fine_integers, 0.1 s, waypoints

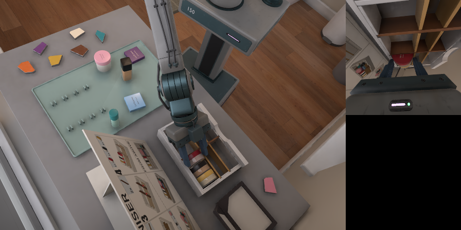R 641 287 68, 21 61 -76, -95 32 -1, 52. Camera 904 291 721, -44 -18 -88, -60 78 14
64090,28731,6780,-14733,20336,5312,5244

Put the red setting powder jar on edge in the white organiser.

64089,28751,6939,-14675,20415,5226,4421
